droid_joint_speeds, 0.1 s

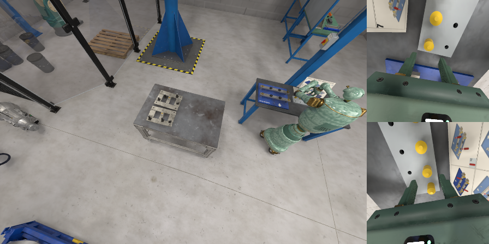R joints 64 11 -50 76 98 -136 7, 554 -92 141, 0 1 -100, 100 0 0, 52. L joints 66 6 -52 72 96 -135 8, 554 57 142, 0 0 -100, -100 0 0, 52. Torso joints 289. Base. Camera -1210 1549 1613, 44 10 -89, 27 -96 3

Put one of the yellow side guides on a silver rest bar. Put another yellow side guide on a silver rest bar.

[0.00, -0.01, 0.02, -0.04, -0.03, 0.02, -0.05, 0.52, 0.01, -0.03, 0.00, -0.06, -0.03, 0.02, -0.04, 0.52, 0.000, -0.001, -0.021, -0.02]
